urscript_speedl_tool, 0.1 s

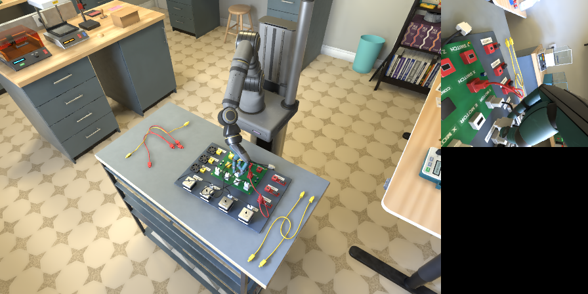R 25 814 620, -31 87 -37, 78 1 -63, 6, tips 13 25 104, 13 50 105, 6 38 52. Base. Camera 1758, -4 73 68, 100 5 0

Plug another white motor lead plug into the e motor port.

speedl(in_tool([0.005, -0.004, 0.008, 0.00, 0.00, 0.00]), a=5)
rq_move(255)
set_thumb([0.000, 0.000, 0.000])
set_index([0.000, 0.000, 0.000])
set_middle([0.000, 0.000, 0.000])
set_base([0.000, 0.000, 0.00])
